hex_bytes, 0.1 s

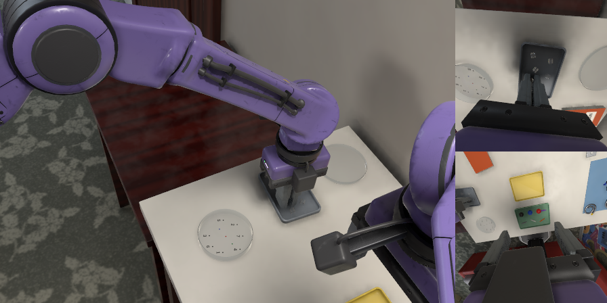R 169 431 180, 0 100 0, 44 0 -90, 94. L 121 646 444, 0 100 0, 95 0 31, 7. Camera 664, 2 76 64, 100 -3 0

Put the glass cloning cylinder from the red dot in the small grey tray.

8008008008008008000007FC7FD800800800800D0A
